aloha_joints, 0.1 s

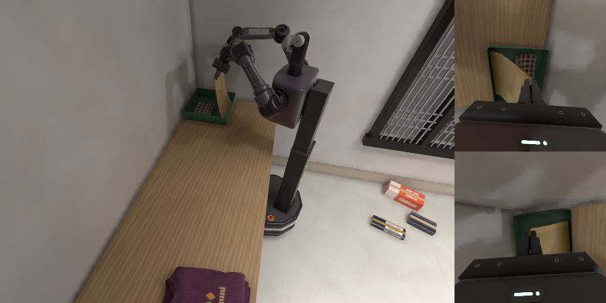R joints 125 35 -124 78 -69 5 25, 674 -293 367, 46 -16 -87, -86 -31 -40, 3. L joints 132 -11 -124 71 -65 28 99, 589 -57 375, 40 9 -91, 86 30 41, 3. Torso joints 767. Base. Camera -242 1184 1145, 36 -61 -70, -85 -52 2
[2.312, -0.192, -2.159, 1.240, -1.142, 0.492, 1.736, 0.03, 2.186, 0.606, -2.158, 1.355, -1.199, 0.091, 0.436, 0.03, 0.767, 0.000, 0.000, 0.000]

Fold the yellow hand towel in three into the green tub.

[2.285, -0.193, -2.175, 1.226, -1.127, 0.475, 1.730, 0.00, 2.168, 0.582, -2.182, 1.333, -1.164, 0.095, 0.446, 0.00, 0.768, 0.000, 0.000, 0.000]
